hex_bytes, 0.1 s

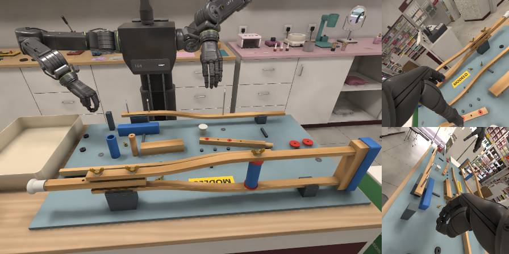R -393 395 732, 0 100 0, 95 0 -31, 14, tips 13 24 105, 20 51 106, 5 51 105, -9 36 47, -18 35 42. L 49 260 677, 0 100 0, -7 0 100, 81, tips 13 10 103, 18 -89 104, 3 -90 105, -11 -90 102, -24 -88 86. Base. Camera 551, -1 55 83, 100 1 0

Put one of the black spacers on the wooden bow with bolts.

8C08CA7D48007F7731FED800800800800800800800800800800800800800800800800800800800800800000800800800800800800800800800800800800800800800800800800
